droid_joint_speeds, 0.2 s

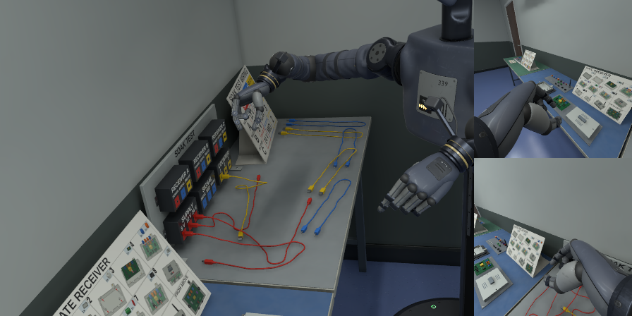R joints 35 74 -19 128 54 -59 83, 535 -277 384, 41 52 -75, 89 -40 21, 13, tips 15 27 124, 15 66 126, 6 44 74, -10 40 66, -21 39 60. L joints 27 59 -3 128 52 -72 72, 534 277 383, 41 -52 -75, -89 -40 -21, 11, tips 15 -29 124, 15 -65 126, 6 -43 74, -10 -41 66, -22 -39 60. Torso joints 758. Base. Camera 1147 978 953, -37 -82 -43, -87 47 -15

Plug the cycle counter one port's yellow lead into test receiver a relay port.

[-0.54, 0.20, 0.05, -0.06, -0.22, 0.47, 0.13, 0.85, -0.002, -0.007, -0.002, 0.000, 0.000, 0.000, 0.000, 0.000, 0.000, 0.000, 0.000, 0.000, 0.000, 0.000, 0.000, 0.01, 0.00, -0.01, 0.00, 0.00, -0.01, 0.00, 0.88, 0.000, 0.000, 0.000, 0.000, 0.000, 0.000, 0.000, 0.000, 0.000, 0.000, 0.000, 0.000, 0.000, 0.000, 0.000, 0.000, 0.000, 0.000, 0.00]
